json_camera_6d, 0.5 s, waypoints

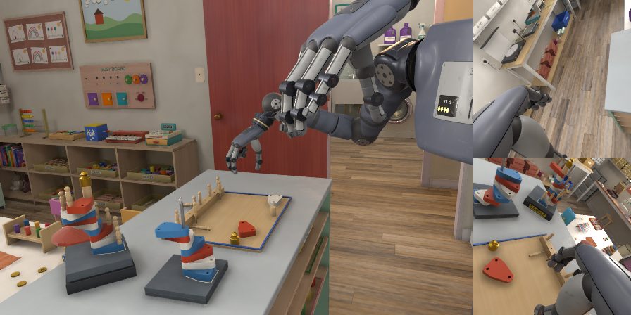R 30 33 1203, 4 96 26, -95 12 -27, 62, tips 16 8 124, 24 86 125, 7 86 125, -10 40 66, -21 39 60. L 113 -46 429, 5 96 27, 94 -14 30, 96, tips 15 12 123, 21 -106 124, 4 -106 125, -13 -107 122, -28 -104 102. Base. Camera 541, -5 -96 -26
{"right": {"position": [0.030, 0.033, 1.203], "rotation": [0.294, 0.238, -0.926, -0.955, 0.116, -0.274], "gripper": 0.062, "thumb": [0.016, 0.008, 0.124], "index": [0.024, 0.086, 0.125], "middle": [0.007, 0.086, 0.125], "ring": [-0.010, 0.040, 0.066], "little": [-0.021, 0.039, 0.060]}, "left": {"position": [0.113, -0.046, 0.429], "rotation": [-0.323, -0.235, 0.917, 0.945, -0.135, 0.298], "gripper": 0.096, "thumb": [0.015, 0.012, 0.123], "index": [0.021, -0.106, 0.124], "middle": [0.004, -0.106, 0.125], "ring": [-0.013, -0.107, 0.122], "little": [-0.028, -0.104, 0.102]}, "base": [0.000, 0.000, 0.000]}

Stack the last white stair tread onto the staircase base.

{"right": {"position": [0.126, 0.100, 1.360], "rotation": [-0.108, 0.268, -0.957, -0.993, 0.017, 0.117], "gripper": 0.062, "thumb": [0.015, 0.008, 0.124], "index": [0.024, 0.086, 0.125], "middle": [0.007, 0.086, 0.125], "ring": [-0.010, 0.040, 0.066], "little": [-0.021, 0.039, 0.059]}, "left": {"position": [0.113, -0.046, 0.429], "rotation": [-0.323, -0.234, 0.917, 0.945, -0.134, 0.298], "gripper": 0.096, "thumb": [0.015, 0.012, 0.123], "index": [0.021, -0.106, 0.124], "middle": [0.004, -0.106, 0.125], "ring": [-0.013, -0.107, 0.122], "little": [-0.028, -0.104, 0.102]}, "base": [0.000, 0.000, 0.000]}
